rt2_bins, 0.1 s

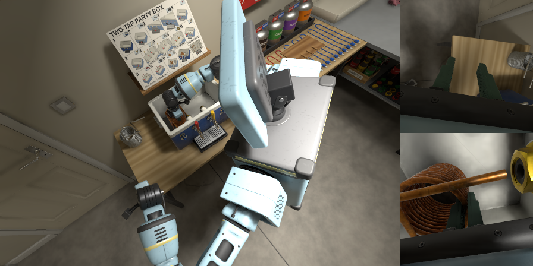R 571 -75 115, 4 0 -100, -86 51 -4, 6. L 412 408 308, 49 9 -87, 74 -57 36, 38. Base. Camera 32 360 1079, 33 -35 -87, -89 -43 -16

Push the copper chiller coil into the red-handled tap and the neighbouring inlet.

0 127 129 128 128 128 128 255 128 128 128 128 128 128 167 128 128 128
